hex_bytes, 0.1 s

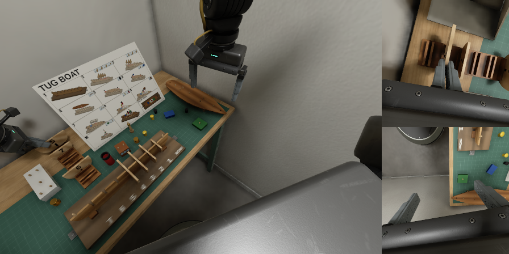R 62 281 350, 1 100 0, -88 1 47, 110. L -564 527 327, 25 90 36, 81 1 -59, 5. Base. Camera 598, 0 79 61, 100 0 0

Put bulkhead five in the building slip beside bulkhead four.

80080080080080080000087882570F7EC804834FFF800800800
